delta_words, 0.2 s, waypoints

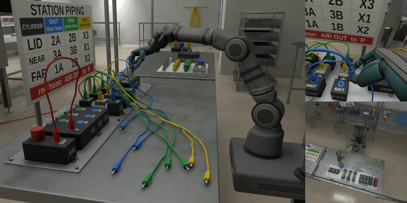R -80 219 1133, -30 78 -55, -88 -2 47, 2, tips 14 30 104, 16 50 105, 6 38 52. Base. Camera 357, 0 31 95, 100 0 0

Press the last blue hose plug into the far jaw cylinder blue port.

R left 20 down 22 near 21 tipnear 7 cw 1 tipleft 3 close 2t501515494i499485494m500500500 B500500500
